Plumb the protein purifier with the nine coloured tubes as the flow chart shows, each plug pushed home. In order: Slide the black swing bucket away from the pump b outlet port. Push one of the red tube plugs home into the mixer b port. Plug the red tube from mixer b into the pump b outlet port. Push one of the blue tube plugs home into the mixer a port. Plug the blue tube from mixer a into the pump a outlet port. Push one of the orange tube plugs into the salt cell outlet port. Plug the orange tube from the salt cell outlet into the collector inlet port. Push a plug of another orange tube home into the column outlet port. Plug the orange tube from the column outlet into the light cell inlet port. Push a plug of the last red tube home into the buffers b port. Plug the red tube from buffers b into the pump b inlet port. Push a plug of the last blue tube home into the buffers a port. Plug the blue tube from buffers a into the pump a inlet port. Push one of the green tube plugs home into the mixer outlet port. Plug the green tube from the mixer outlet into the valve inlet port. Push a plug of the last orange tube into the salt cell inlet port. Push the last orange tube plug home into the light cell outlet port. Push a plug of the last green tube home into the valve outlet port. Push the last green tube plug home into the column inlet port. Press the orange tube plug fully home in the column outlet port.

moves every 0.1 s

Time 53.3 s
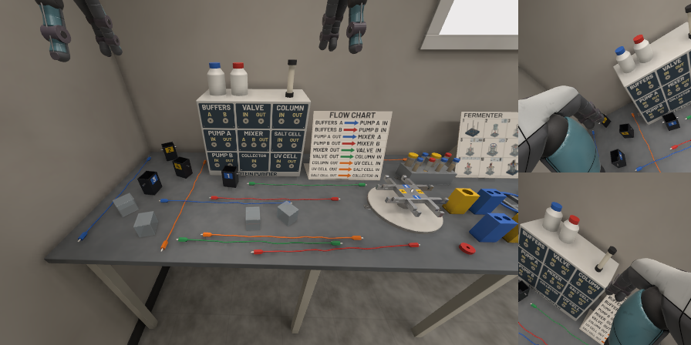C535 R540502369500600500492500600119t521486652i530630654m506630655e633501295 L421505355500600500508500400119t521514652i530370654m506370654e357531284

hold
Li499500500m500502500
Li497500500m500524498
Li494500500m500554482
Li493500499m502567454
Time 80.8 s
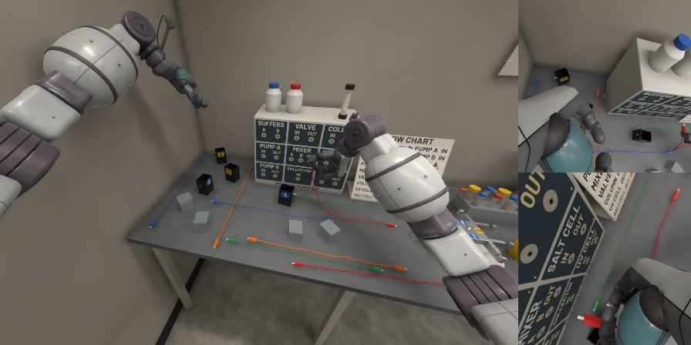C535 R551603404427551546556583498000t524544633i528562635m509554588e618610292 L451548414561561450494440420006t524461633i527423635m508446593e393539315

R469525511498514512500
R470524513497515511500e465527502
R473522517497514511500
R478519520498512510500
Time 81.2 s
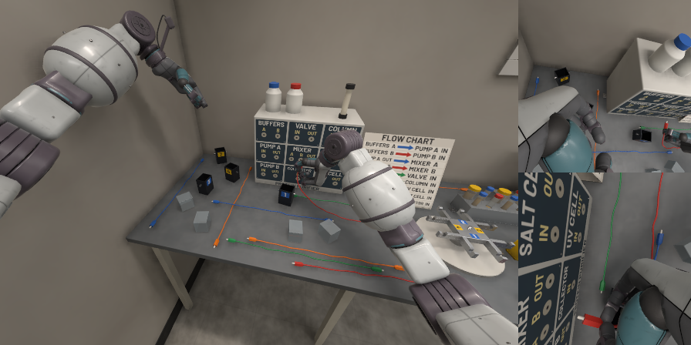C535 R538613410430541559539591484000t524544633i528562635m509554588e604621292 L451548414561561450494440420006t524461633i527423635m508446593e394539315

R489511522499508506500
R499504521499504503500
R503500517500502501500
R503500512
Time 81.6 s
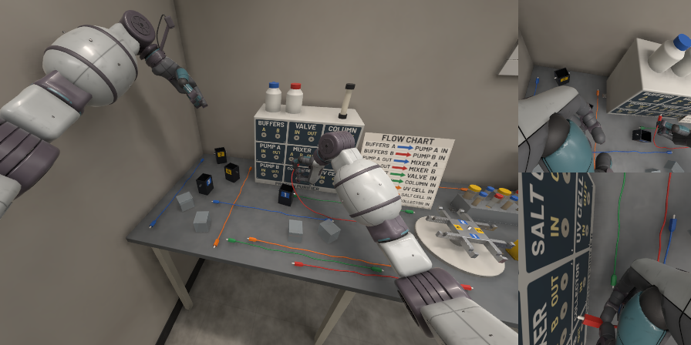C535 R536616419433537564532593480000t524544633i528562635m509554588e598621296 L451548414561561450494440420006t524461633i527423635m508446593e393539315

R502500506
R501499502
hold
Rm500500499
R501500501
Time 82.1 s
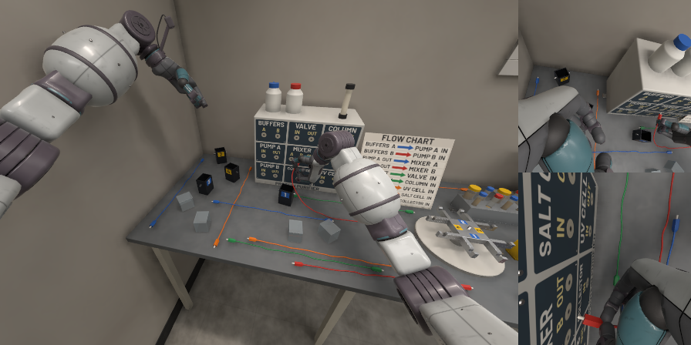C535 R537615420433537564532593480000t524544633i528562635m509554588e597620297 L451548414561561450494440420006t524461633i527423635m508446593e393539315

R505500503
R507500505
R506499506
R503499505
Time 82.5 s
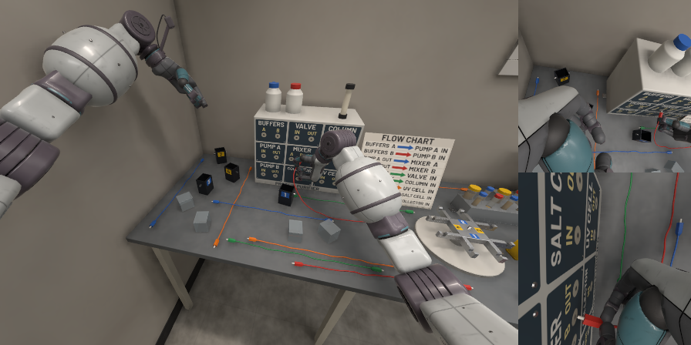C535 R539615423433537564532593480000t524544633i528562635m509554587e598620297 L451548414561561450494440420006t524461633i527423635m508446593e393539315

R501499504
R501500503
hold
R502499501
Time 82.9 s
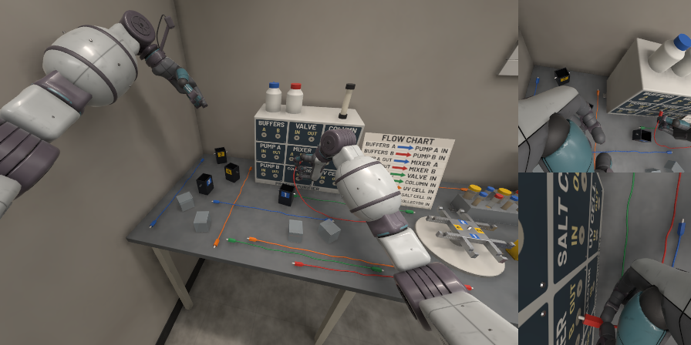C535 R539615424433537564532593480000t523544633i528562635m509554587e597619298 L451548414561561450494440420006t524461633i527423635m508446593e394539315

R503498499
R505497498m500500501
R507496498
R507496498
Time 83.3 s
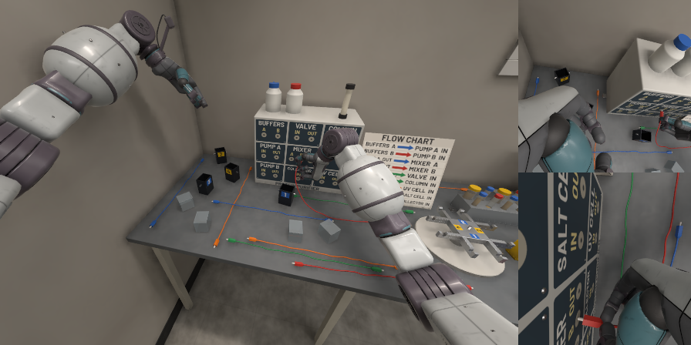C535 R541614423433537564532593480000t523544633i528562635m509554588e598619298 L451548414561561450494440420006t524461633i527423635m508446593e394539315

R507496499
R506497500t502504499
R504497501t502505498i501495497
hold
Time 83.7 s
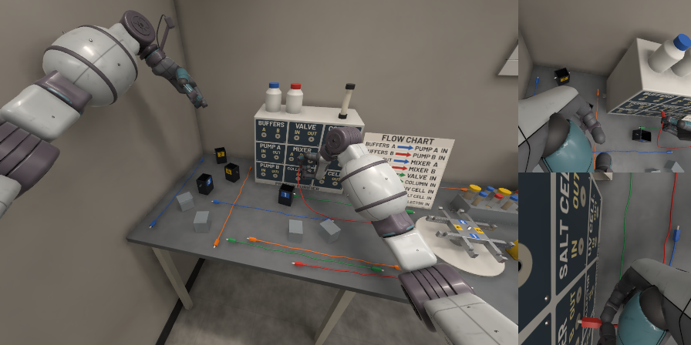C535 R542613422433537564532593480000t523544633i528562635m509554588e600618297 L451548414561561450494440420006t524461633i527423635m508446593e394539315

R501499502t502506498i501494497
hold
R501499503t502507497i501493496m500500499
R502499506
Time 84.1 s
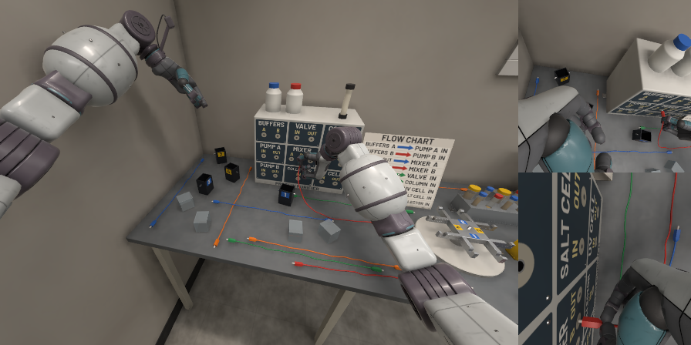C535 R542613422433537564532593480000t522545633i528563635m509554588e599618298 L451548414561561450494440420006t524461633i527423635m508446593e394539315

R503500508t503508497i502492495
R503500510
R503500512t503509496i502490494m500500499e500493506
R504499514
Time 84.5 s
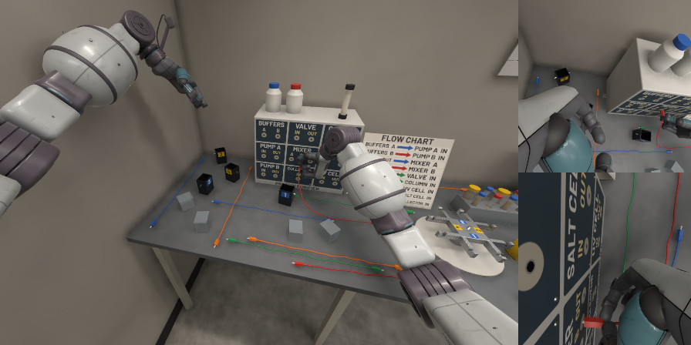C535 R543613424433537564532593480000t521547632i530565637m509554587e599617299 L451547414561561450494441420006t524461633i527423635m508446593e394539316

R505498514i500488492m500500499
Rt506509496i501487491m500500499
hold
hold
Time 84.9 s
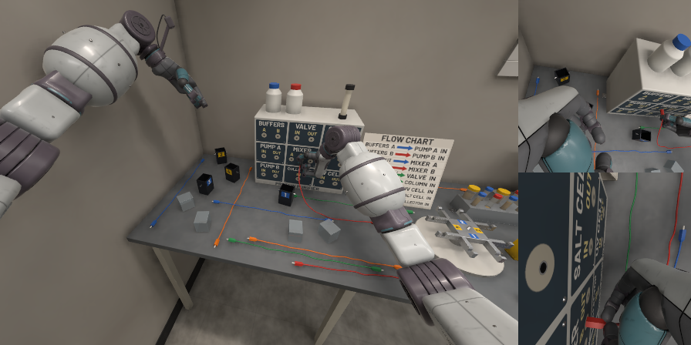C535 R543613426433537564532593480000t518546632i528564636m509554586e599617300 L451547414561561450494441420006t524461633i527423635m508446593e394539316

Rt507510495i503486491m500500499
R503500507 L502499502
R501500503t507511495i503485491m500500499 L506490501
R500500500i503486491 L515486499501500500500
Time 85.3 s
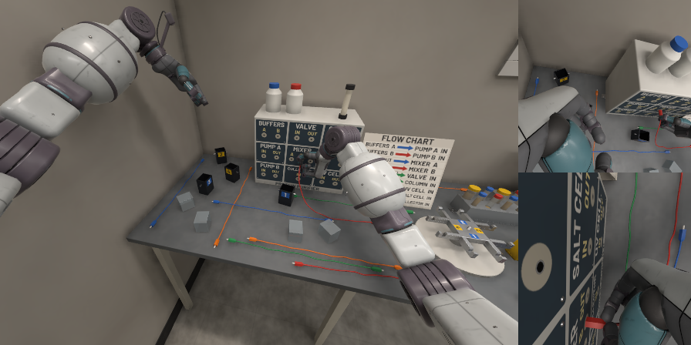C535 R543613425433537564532593480000t519546632i528564636m509554585e599617299 L453545414561561450494441420006t524461633i527423635m508446593e394538316

R500500500t506506498i501494495m500500502 L530500495503500501500
R500499500t505498500i499507498m500500506 L542517490505500502500
Rt505493501i499514499m500500503 L545526488505500501500e493523497
Rt505492501i498514500m500500503 L545526489505500501500
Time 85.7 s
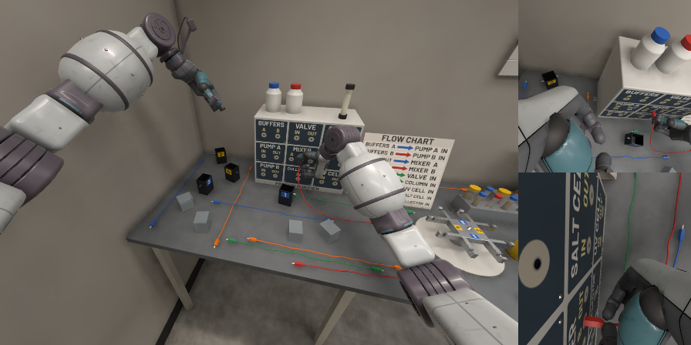C535 R543613425433537564532593480000t522543632i527573634m509554589e599617299 L469551410559566454495446416006t524461633i526423635m508446593e393544315

Rt505492502m499500503 L546527490505500501500
R502500500t501497501i499502501m499500504 L548527489505500501500
R506498499 L547527489505500500500
R510494495t499501500 L545526489505500500500e506516502
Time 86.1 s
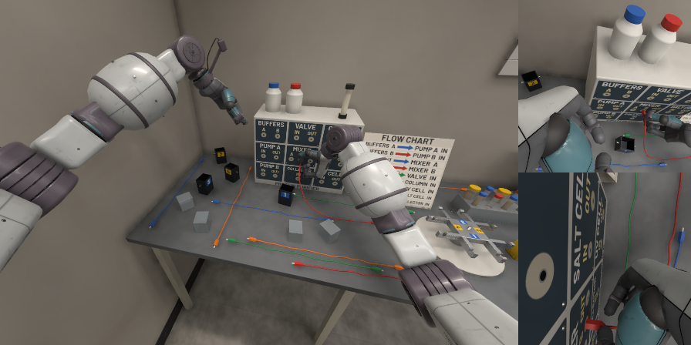C535 R544613425433537564532593480008t525538633i526578635m508554592e600617299 L487562406558570459496452412006t524461633i526423635m508446593e394553315

R512492485 L545527489505500501500e508514502
R514491474500499500500 L545526488505500501500e510514503
R521489465502497499500 L546527488505500501500e513515504
R529488462503494499500 L546527488505500501500e515515505
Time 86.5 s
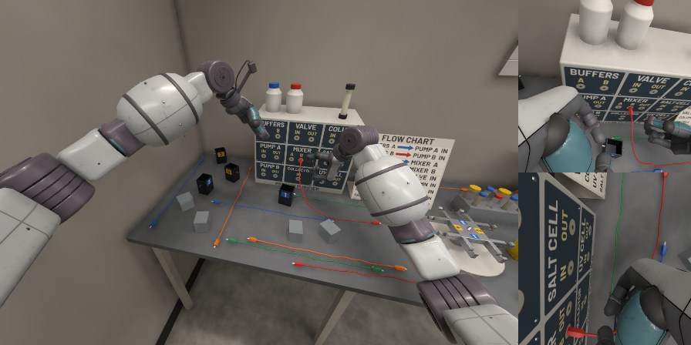C535 R550609415432537564533593482007t524539633i526578636m508554593e607619292 L506574402557574464496458409006t524461633i526423635m508446593e399559317

R538488466504492499500 L546526488505500501500e516513505
R544489472505490498500 L546528489505500501500
R547489476505489498500 L546527490505500501500
R548490478505489498500 L546527489505500501500
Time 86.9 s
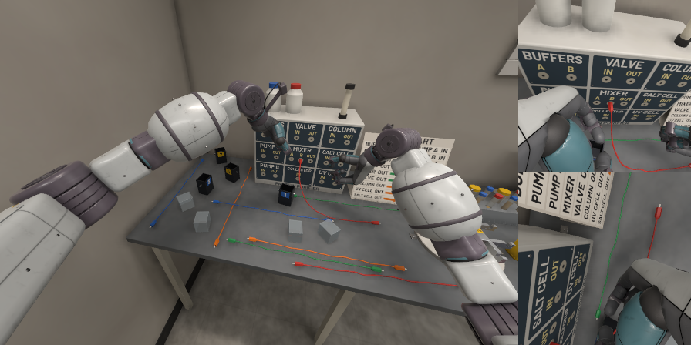C535 R570603400425535556538592494007t524539633i526578636m508554593e623618279 L528586396555578470497466406006t524461633i526423635m508446593e407565319

R549490479505490498500 L545527489505499501500
R549490479506490498500 L546527489505499501500e524510505
R548489479506490498500 L546527488505500501500
R549490479505490498500 L546527489505500501500
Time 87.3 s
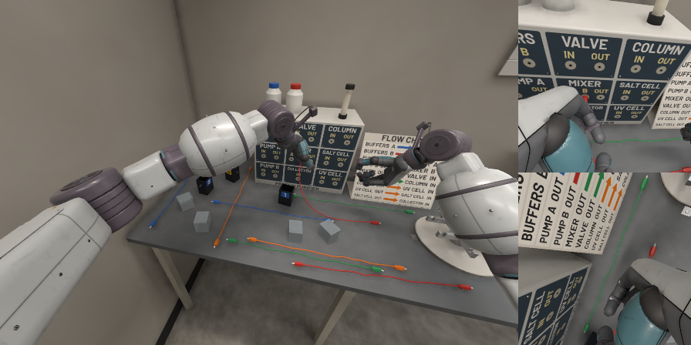C535 R590599391418533547541591508007t524539633i526578636m508554593e636614267 L548598392554581476497473404006t524461633i526423635m508446593e418570322

R549490479505491498500 L545528489505500501500
R548490479505491498500 L545527489505500501500e531510504
R547490479506490498500 L545528489505500502500
R545490480505490498500 L546527489506500502500
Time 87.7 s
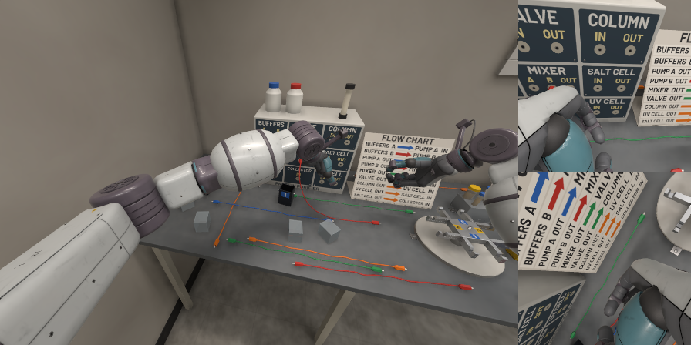C535 R610594382413532538542588521007t524539633i526578636m508554593e646609256 L567610388552584481498480402006t524461633i526423635m508446593e432574323

R540491483504492499500 L546527488506500501500
R531493487503494499500 L546527489505499501500e537511499
R516497493502497499500 L545528489505499501500e538509498
L545527489506500501500e538498500
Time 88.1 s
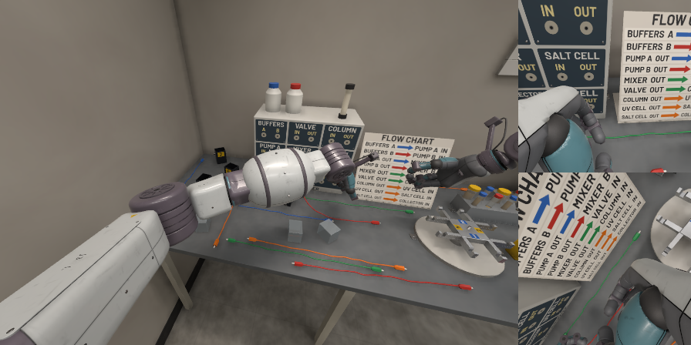C535 R621592377411532533542587528007t524539633i526578636m508554593e650606250 L587622383550586488498487401006t524461633i526423635m508446593e448580323

L545529489506500501500e538495500
L542529490505500501500e539502496
L538534490505500501500e537513491
L531534493505499501500e532516490
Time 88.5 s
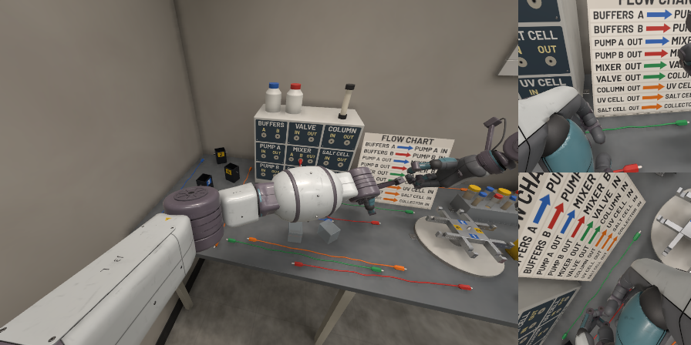C535 R621592377411532533542587528007t524539633i526578636m508554593e650606250 L603633379549587493497494400006t524461633i526423635m508446593e464581321

L518533496e520517491
L506529498502500500500e509518492
L500522501e503519491
L499517500
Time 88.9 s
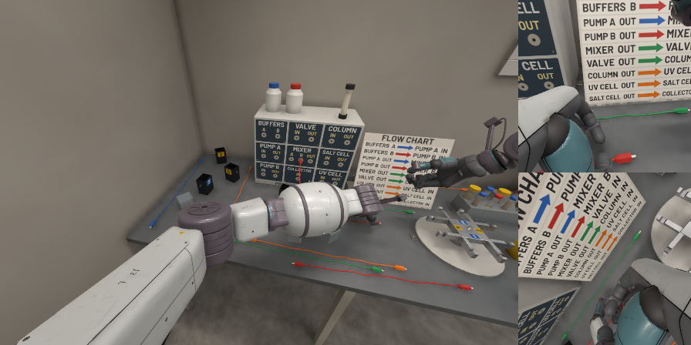C535 R621592377411532533542587527007t524539633i526578636m508554593e650606250 L608646378548588496498497400006t524461633i526423635m508446593e471588317

L499509500
hold
hold
L500500500
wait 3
L500499499
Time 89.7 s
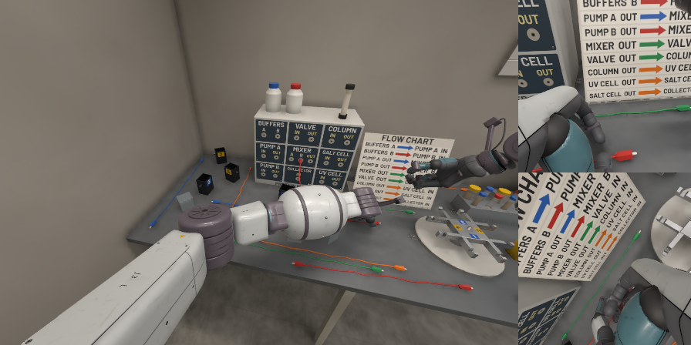C535 R621592377411532533542587527007t524539633i526578636m508554593e650606250 L607648378548587496498497400006t524461633i526423635m508446593e471590317

hold
hold
hold
L507509500500499500500
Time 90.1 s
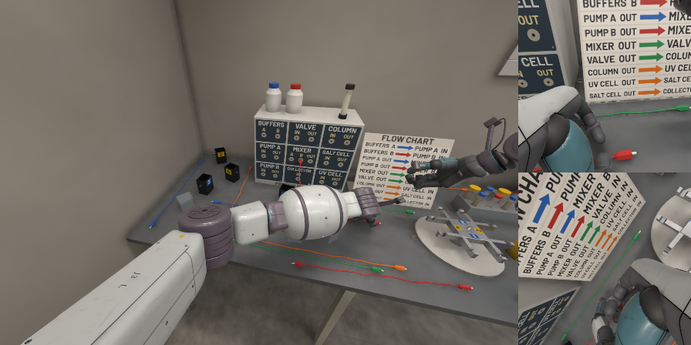C535 R621592377411532533542587527007t524539633i526578636m508554593e650606250 L608648378548587496498497400006t524461633i526423635m508446593e471590317

L513517500500498500500
L511519499
L504515500500499500500
L500510500
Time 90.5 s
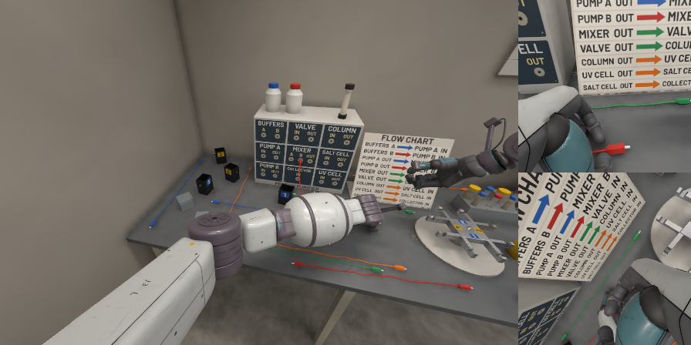C535 R621592377411532533542587527007t524539633i526578636m508554593e650606250 L611655378548588497500496400006t524461633i527423635m508446593e476593314

L500506500
L499504500
Le500498501
Li499499501
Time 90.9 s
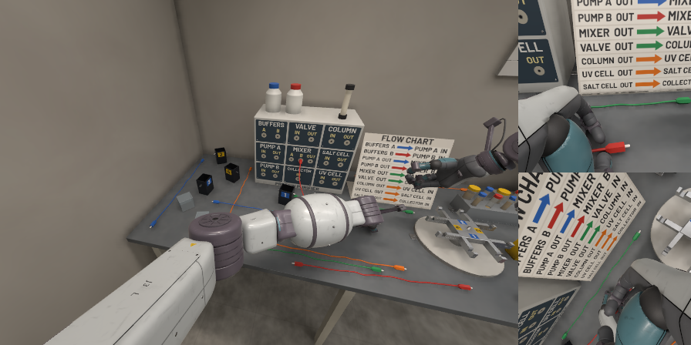C535 R621592377411532533542587527007t524539633i526578636m508554593e650606251 L611655378549587497500497400006t525461633i527423635m508446593e476594314

Lt499498501i499501501
Lt499495501i500504501
hold
Lt500496500i501505500
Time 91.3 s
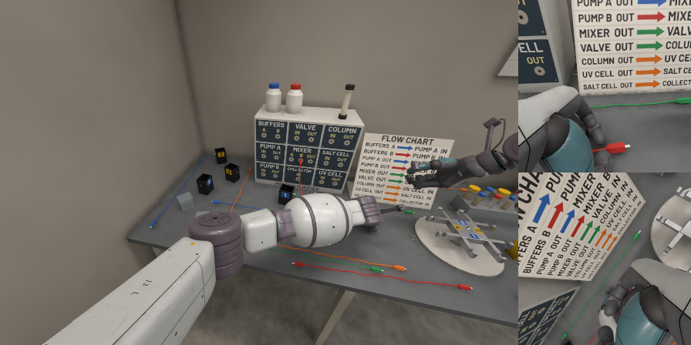C535 R621592377411532533542587527007t524539633i526578636m508554593e650606251 L611655378549587497500497400000t524457633i527426635m508446593e476593314

Lt500497500i501505500
Li501505500
Lt499497500i500505500
Lt499497500i500505500
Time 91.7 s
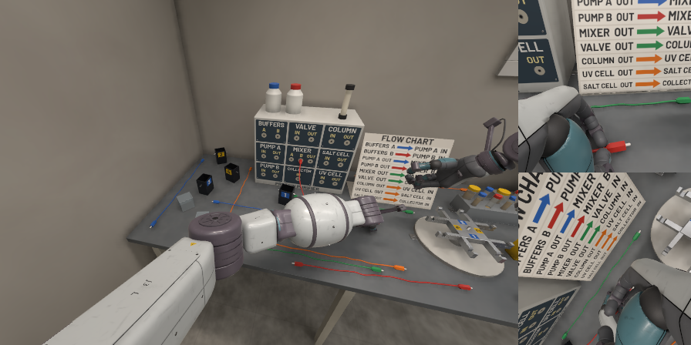C535 R621592377411532533542587528007t524539633i526578636m508554593e650606251 L611655378549587497500497400000t525454633i527432635m508446593e476593314

Lt499501500i499500500
Lt501492496i502509495m500500498
Lt502483490i504517489m500501496
Lt503476486i505522485
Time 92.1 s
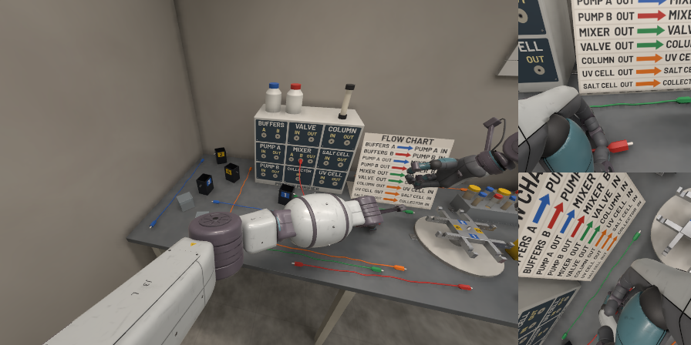C535 R621592377411532533542587527007t524539633i526578636m508554593e650606250 L611656378549587497500497400000t525452631i528435634m508446590e476593314

L500502500t503478488m500500496
L500498500m500500496
L500493500i505520486m500500496
L500486500t502481489i504520487m500500496
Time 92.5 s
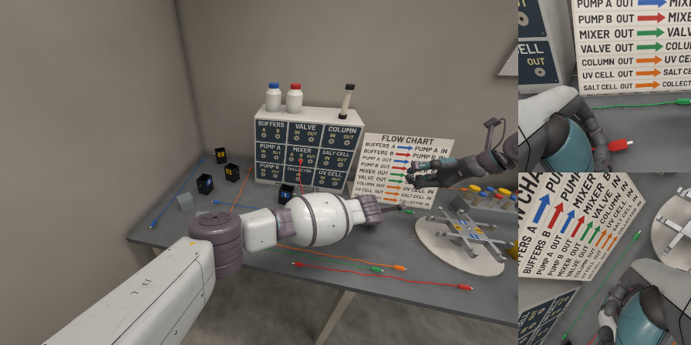C535 R621592377411532533542587527007t524539633i526578636m508554593e650606250 L611654378548587497500497400000t525450632i528435634m508446586e476593314

L500480500t502484491i504517490m500500496
L500475499t501487493i503514492m500500496e496488507
L500475499t501491495i502510494m500500496e497486507
L500484500t501490495i502511494m500500496
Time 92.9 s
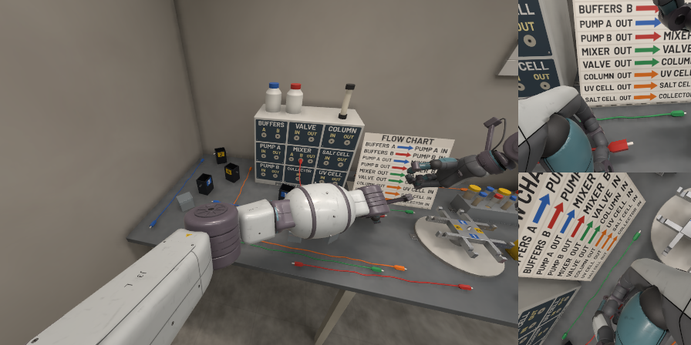C535 R621592377411532533542587528007t524539633i526578636m508554593e650606250 L611644378549587497500497400000t525451632i528435635m508446580e474589316

Lm500499497
Lm500498499
hold
hold
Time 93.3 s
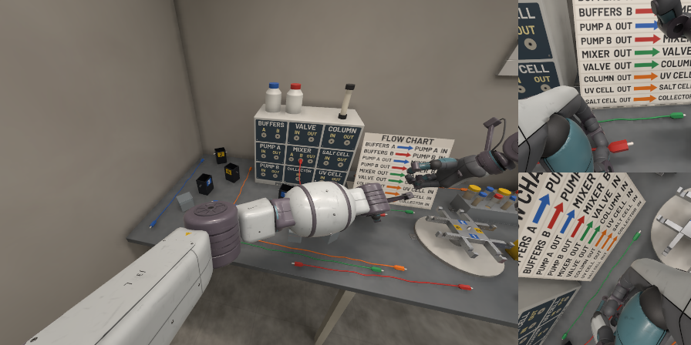C535 R621592377411532533542587527007t524539633i526578636m508554593e650606250 L611644378548587497500497400000t525451633i528435636m508444579e474588317

L497482500498498499500
L493464500496495498500
L485454500494492495500t501488494i503512493e482476513
L477456500491489494500t501486492i503515491e474468517
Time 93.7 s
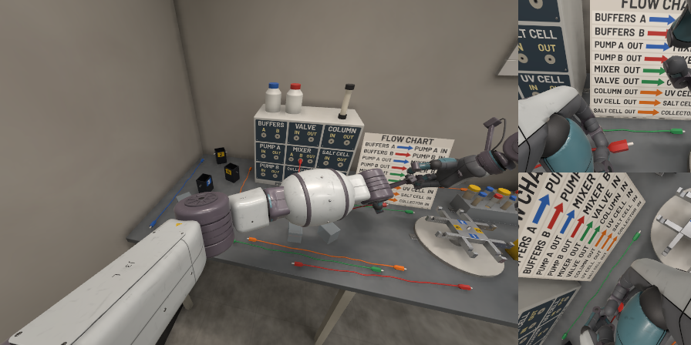C535 R621592377411532533542587528007t524539633i526578636m508554593e650606250 L607629378553585496509490401000t525451633i528435636m508444579e470583319

L471455501489487493500t502483491i504517489e470461518
L469457501488487493500t502481489i504519487e469473512
L466459503489487493500t503478487i505521485e469491505
L462466504488487493500t503476485i505523483e468501502
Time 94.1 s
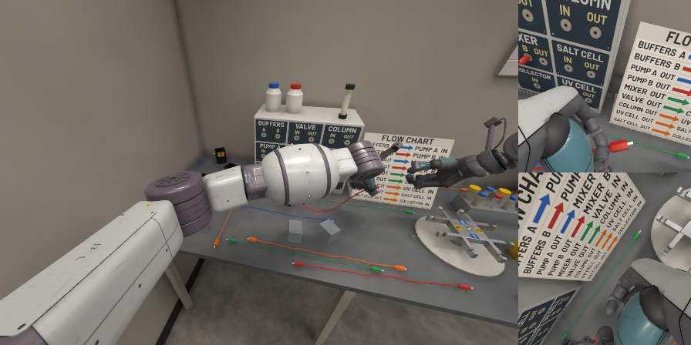C535 R621592377411532533542587528007t524539633i526578636m508554593e650606250 L594611379563577495526473407000t525450633i528435636m508444579e457573324

L456473508489487493500e464502501
L452481512489487493500e461504499
L450489514488487493500e460507497
L449494516488487492500e461510495
